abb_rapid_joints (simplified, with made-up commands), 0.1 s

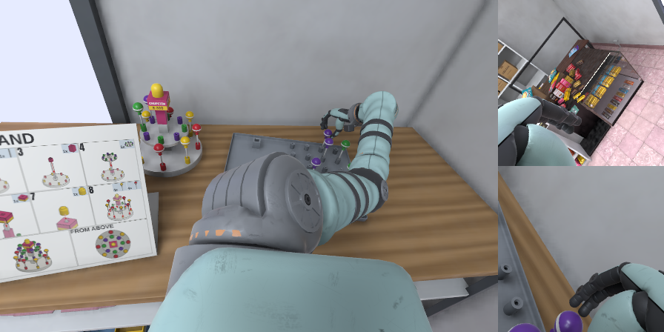R joints -42 36 101 56 96 -83 -26, -205 -787 95, 8 -15 -99, 49 -85 17, 31, tips 12 18 105, 20 61 105, 6 61 105. L joints 106 93 -55 112 135 -114 84, 414 292 457, 1 0 -100, -100 0 -1, 81, tips 13 10 103, 18 -89 104, 3 -90 105. Torso joints 280. Base. Head -85 44. Camera 42 -83 562, 1 -72 -69, -99 -9 9
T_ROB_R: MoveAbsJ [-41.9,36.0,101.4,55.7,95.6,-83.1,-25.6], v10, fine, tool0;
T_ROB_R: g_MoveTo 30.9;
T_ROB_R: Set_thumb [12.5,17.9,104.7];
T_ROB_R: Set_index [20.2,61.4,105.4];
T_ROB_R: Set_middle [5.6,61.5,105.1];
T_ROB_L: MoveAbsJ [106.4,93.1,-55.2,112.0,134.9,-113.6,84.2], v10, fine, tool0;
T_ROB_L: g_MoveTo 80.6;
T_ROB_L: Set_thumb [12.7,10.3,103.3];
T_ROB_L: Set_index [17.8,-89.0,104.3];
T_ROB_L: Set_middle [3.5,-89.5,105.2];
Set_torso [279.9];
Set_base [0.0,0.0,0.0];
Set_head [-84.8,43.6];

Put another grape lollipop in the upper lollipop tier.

T_ROB_R: MoveAbsJ [-41.6,35.9,101.3,55.6,95.3,-82.7,-26.0], v30, fine, tool0;
T_ROB_R: g_MoveTo 21.5;
T_ROB_R: Set_thumb [12.5,23.5,104.7];
T_ROB_R: Set_index [20.2,56.4,105.4];
T_ROB_R: Set_middle [5.6,56.7,105.1];
